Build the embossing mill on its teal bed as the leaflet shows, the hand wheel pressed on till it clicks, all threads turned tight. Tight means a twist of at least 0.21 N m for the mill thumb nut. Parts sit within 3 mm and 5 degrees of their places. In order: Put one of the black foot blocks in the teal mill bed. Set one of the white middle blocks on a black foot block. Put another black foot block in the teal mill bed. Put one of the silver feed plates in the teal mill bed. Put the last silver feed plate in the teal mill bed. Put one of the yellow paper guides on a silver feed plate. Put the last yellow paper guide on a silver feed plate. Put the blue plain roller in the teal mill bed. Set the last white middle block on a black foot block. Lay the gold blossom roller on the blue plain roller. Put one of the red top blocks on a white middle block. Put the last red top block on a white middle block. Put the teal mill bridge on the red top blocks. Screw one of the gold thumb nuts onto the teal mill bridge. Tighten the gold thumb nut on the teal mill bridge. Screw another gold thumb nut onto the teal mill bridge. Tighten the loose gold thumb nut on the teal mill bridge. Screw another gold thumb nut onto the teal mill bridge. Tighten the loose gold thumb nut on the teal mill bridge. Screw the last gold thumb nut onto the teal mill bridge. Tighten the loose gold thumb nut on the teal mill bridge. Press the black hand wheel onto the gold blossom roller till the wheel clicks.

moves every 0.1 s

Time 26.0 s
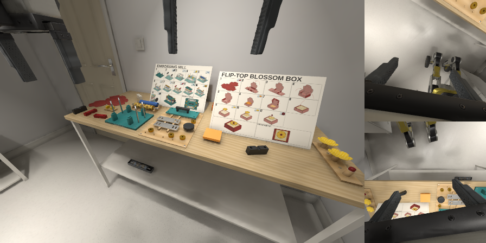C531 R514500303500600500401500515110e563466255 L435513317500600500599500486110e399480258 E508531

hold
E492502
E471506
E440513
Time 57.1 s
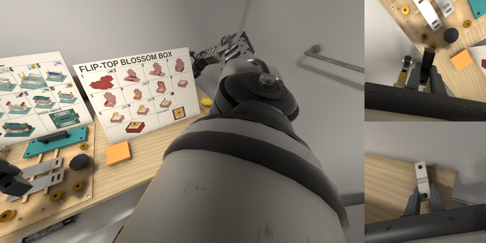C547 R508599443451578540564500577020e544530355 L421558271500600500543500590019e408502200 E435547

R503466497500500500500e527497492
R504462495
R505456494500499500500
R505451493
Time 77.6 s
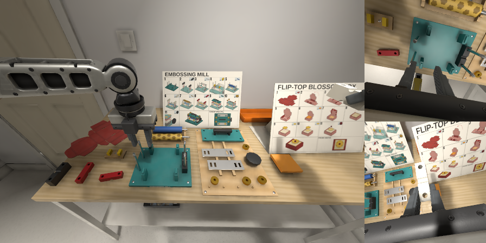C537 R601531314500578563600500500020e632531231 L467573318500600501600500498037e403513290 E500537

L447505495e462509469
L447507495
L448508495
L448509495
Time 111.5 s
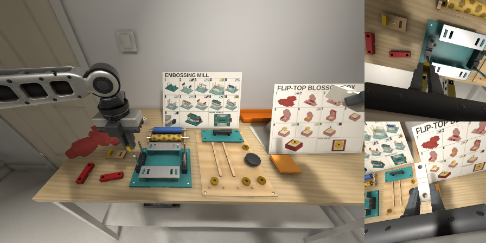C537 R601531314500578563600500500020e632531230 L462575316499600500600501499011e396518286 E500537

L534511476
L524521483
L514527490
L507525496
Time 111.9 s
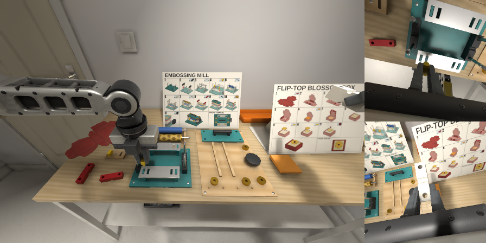C537 R601532314500578563600500500020e632531230 L472583309499600500600501499011e403519292 E500537

L503520498
L500513499
L499506500
L500502500
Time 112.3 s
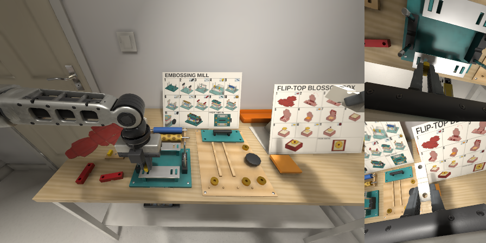C537 R601532314500578563600500500020e632531230 L473589308500600500600500499011e404523293 E500537

L500501500
L500501500
hold
hold
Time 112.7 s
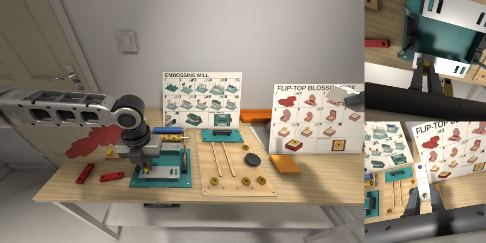C537 R601532314500578563600500500020e632532230 L473589308500600500600500499011e404523293 E500537

hold
L500501501
L499503501
L499505500
L500505500
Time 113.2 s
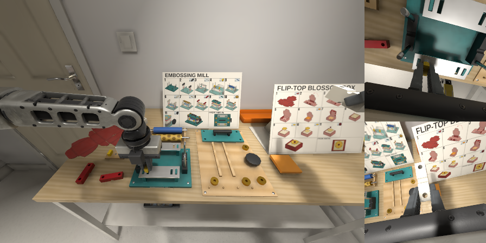C537 R601532314500578563600500500020e632532230 L473591308500600500600500499011e403523293 E500537

L500505500
L500505500
L500504500
L500504500500500499500
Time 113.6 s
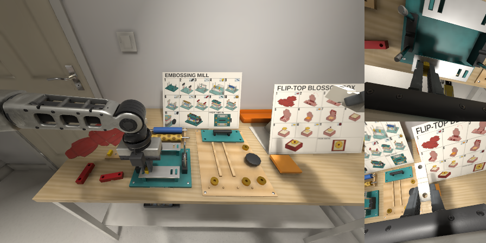C537 R601532314500578563600500500020e632531230 L473593308500600500600500499011e404524293 E500537

L500504500
L500505500
L500504500
hold
L500500500
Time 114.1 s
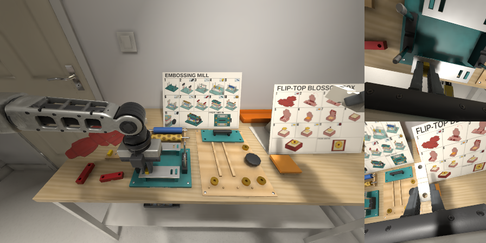C537 R601532314500578563600500500020e632531230 L473594308500600500600500499011e403525293 E500537

hold
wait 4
L500500500500500500512
hold
hold
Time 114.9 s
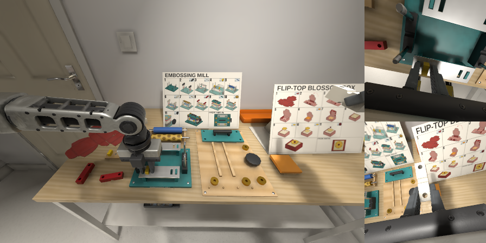C537 R601532314500578563600500500020e632532230 L473594308500600500600500499023e403525293 E500537

hold
L500496500
L500486500
L500483500
L500491500
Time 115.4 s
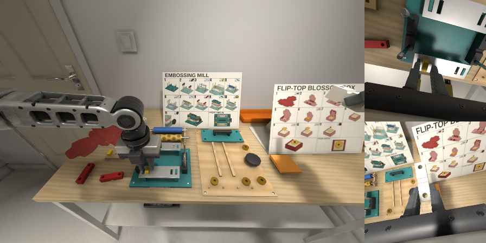C537 R601532314500578563600500500020e632532230 L473590308501600500600499499023e403524293 E500537

L500498500
hold
hold
L500487500500500500507
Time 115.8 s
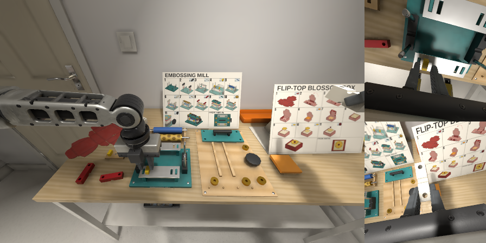C537 R601532314500578563600500500020e632531230 L473589308500600500600500499023e403523292 E500537

L497474502
L487469507
L475472514
L464484520
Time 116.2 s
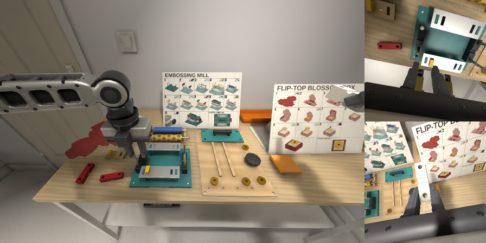C537 R601532314500578563600500500020e632532230 L466576313501600500600499499030e399519288 E500537

L457497523
L455508524e479507480
L455514524500500501500e484505483
L456517524e486509485
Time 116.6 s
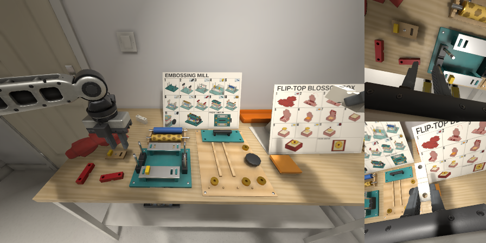C537 R601532314500578563600500500020e632532230 L447580323500600500600500499030e390521280 E500537

L458519523e489511488
L462521521e492510491
L466522519e494509493
L471522516e497509497
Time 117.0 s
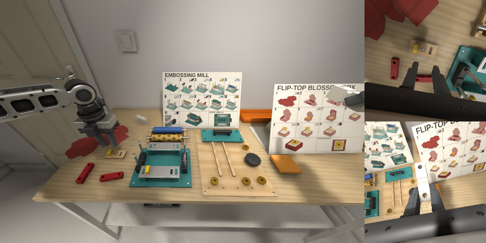C537 R601531314500578563600500500020e632531230 L431589332500600500600500499030e386526276 E500537

L477521513e498507498
L483520509
L489517506
L495510503
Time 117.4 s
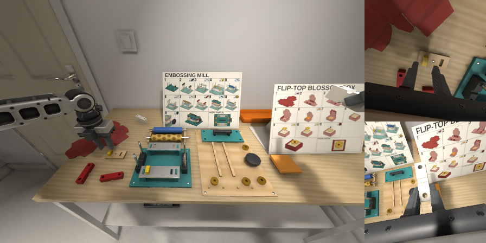C537 R601532314500578563600500500020e632531230 L424597335500600500600500499030e386529276 E500537

hold
hold
hold
L501506500
L501512500
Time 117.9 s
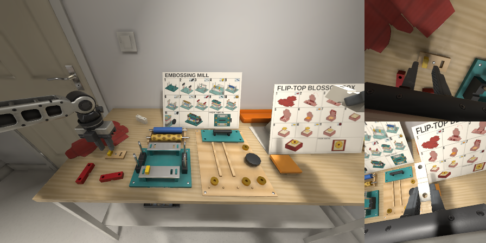C537 R601532314500578563600500500020e632531230 L424599335500600500600500499030e386529276 E500537

L500515501500499500500
L500515501
L501513500
L500510499
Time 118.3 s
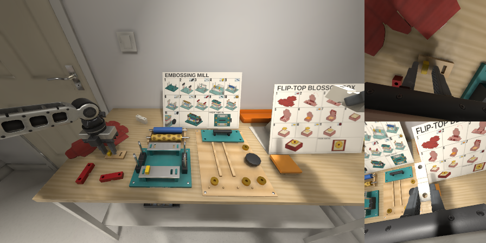C537 R601532314500578563600500500020e632531230 L425605336500600500600500500030e386532277 E500537

L500505500
L500502500
hold
hold
L500500500500500500470
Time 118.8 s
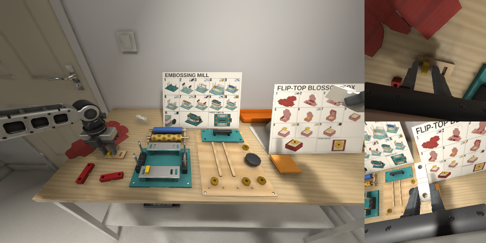C537 R601532314500578563600500500020e632531230 L425606336500600500600500500030e386532277 E500537

hold
hold
hold
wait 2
L501486500
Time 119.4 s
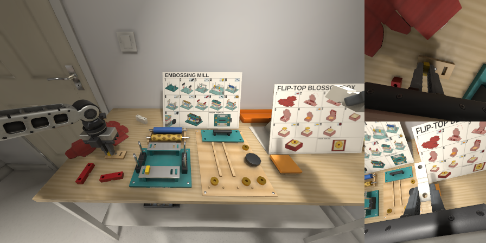C537 R601532314500578563600500500020e632531230 L425606336500600500600500500011e386532277 E500537

L503472499
L512463495
L522461491e503484503
L532463487e505482505
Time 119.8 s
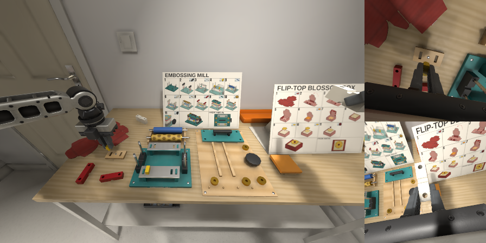C537 R601532314500578563600500500020e632531230 L430592334500600500600500500011e386527276 E500537

L539467485
L543473483
L546477482
L548482481
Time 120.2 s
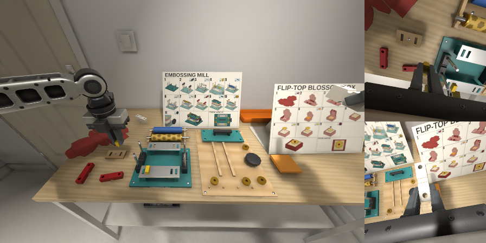C537 R601531314500578563600500500020e632531230 L447579326500600500600500500011e391521281 E500537

L549485481
L550489480e525487521
L550493480500501499500
L550498480
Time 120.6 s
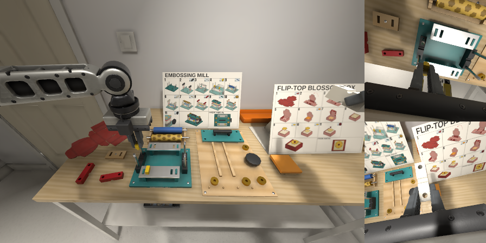C537 R601532314500578563600500500020e632531230 L469574318500600500600500499011e402517290 E500537

L549503481
L545509482
L539515484
L528521489
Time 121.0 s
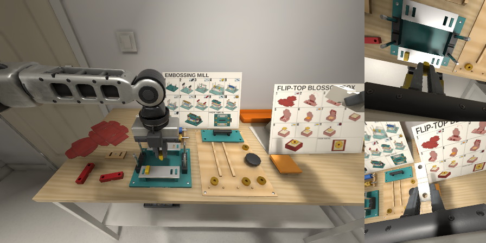C537 R601532314500578563600500500020e632531230 L488578310500600500600500499011e417517299 E500537

L518524493e519509509
L509523496e510508505
L504520499e505508503
L501513500500501500500
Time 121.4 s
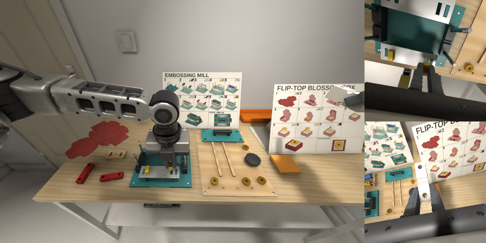C537 R601532314500578563600500500020e632532230 L493587308500600500600500499011e422521302 E500537

L500506500
L499503500
hold
hold
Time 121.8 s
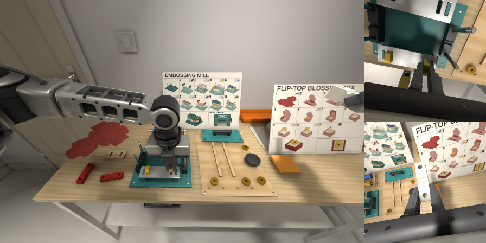C537 R601532314500578563600500500020e632532230 L493589308500600500600500498011e422522302 E500537

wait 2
L500501500
L500503500
L500505500
L500505500
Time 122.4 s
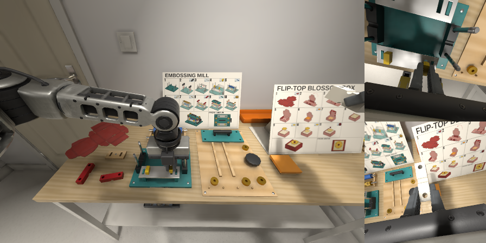C537 R601532314500578563600500500020e632532230 L493591308500600500600500498011e422523302 E500537

L500505500
L500504500
L500504500
L500504500
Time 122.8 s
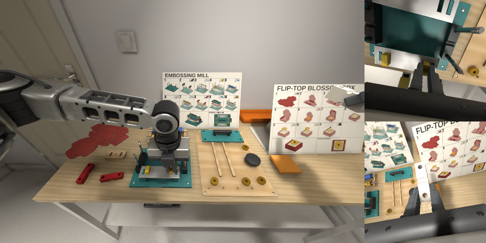C537 R601532314500578563600500500020e632532230 L493593308500600500600500498011e422524302 E500537

L500504500
L500505500
hold
hold
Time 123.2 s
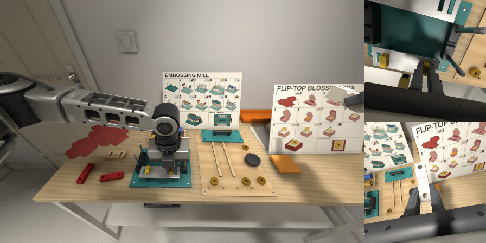C537 R601532314500578563600500500020e632532230 L493594308500600500600500498011e422525303 E500537

L500501500
hold
hold
L500501500500500500510
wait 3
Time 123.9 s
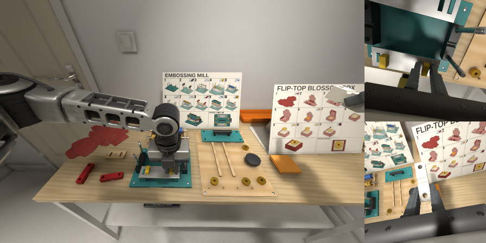C537 R601532314500578563600500500020e632532230 L493594308500600500600500498021e422525303 E500537

L500494500
L500485500
L500484500
L500491500
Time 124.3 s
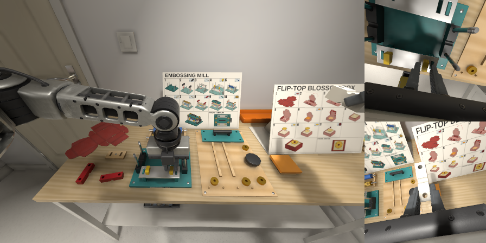C537 R601532314500578563600500500020e632532230 L493590308500600500600500498021e422523302 E500537

hold
hold
L500486500499499500529
L500474501499500500500
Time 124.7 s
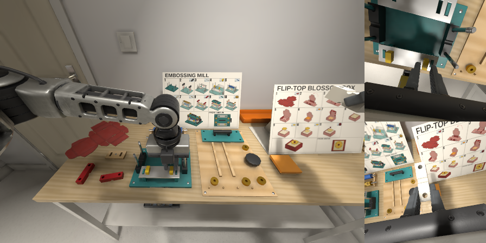C537 R601532314500578563600500500020e632532230 L493587308500600500600500499021e422521302 E500537

L499472507500505500500
L498479514500510500500
L497489521500515500500
L496498524500517500500e501500500
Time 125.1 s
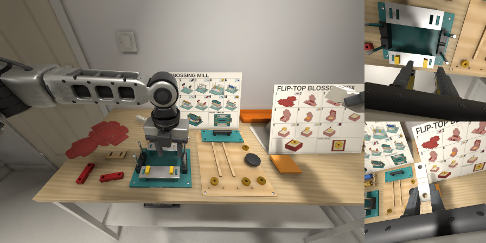C537 R601532314500578563600500500020e632532230 L492578314500600500599500485050e421518301 E500537

L496503525500518500500
L496503525501519500500
L496504526501519500500
L496505526500518500500
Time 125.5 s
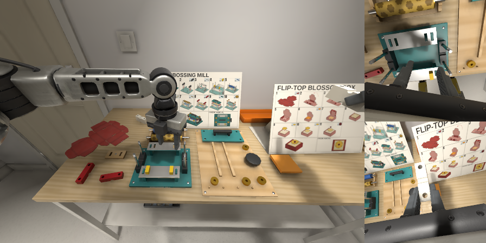C537 R601531314500578563600500500020e632531230 L491579324500600500591500459050e422520302 E500537

L496505526500518501500
L496505525501518500500
L497506525501519500500
L497506525500519500500
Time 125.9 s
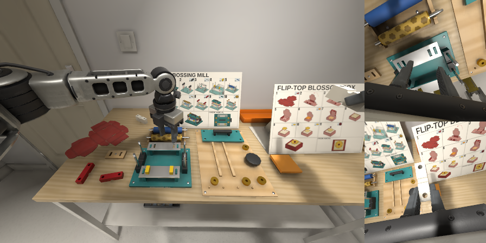C537 R601531314500578563600500500020e632531230 L489581335500600500577500436050e424523303 E500537

L496506526500518500500
L496506526501518500500e510501503
L496507525501519500500e512502504
L496506525501519500500
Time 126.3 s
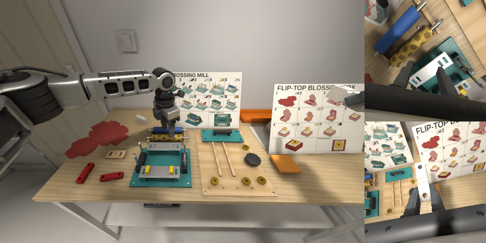C537 R601531314500578563600500500020e632531230 L488584347500600500556500417050e429525305 E500537

L496508525500518500500
L496508526501518500500
L496508526501518500500
L496507526501519500500
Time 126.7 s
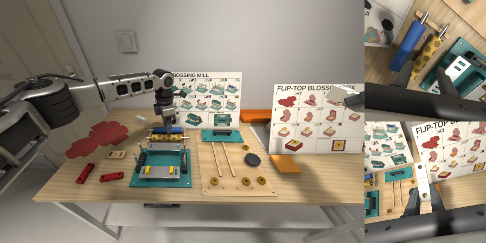C537 R601532314500578563600500500020e632532230 L486588358500600500532500405050e435528306 E500537

L496508525500519500500
L497509525500518500500
L497510522501516501500
L497510518501513501500
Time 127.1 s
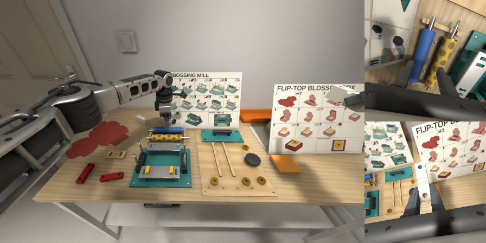C537 R601532314500578563600500500020e632532230 L484592368500600499506499400050e446532307 E500537

L498507511501508500500
hold
hold
hold
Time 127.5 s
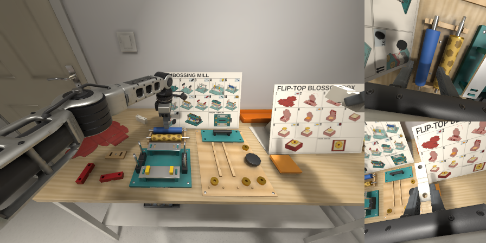C537 R601532314500578563600500500020e632532230 L484593371500600500499500400050e450534307 E500537

L500507499500500500496
L500515499
L500520499
L501520500
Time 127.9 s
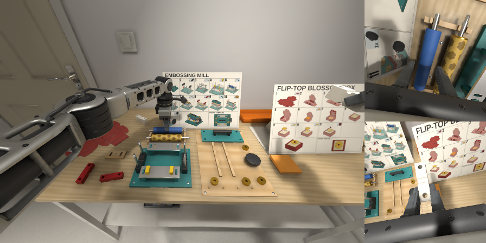C537 R601532314500578563600500500020e632532230 L484599370500600500499500400046e451536307 E500537

L500518500
L500513500
L500507500
hold
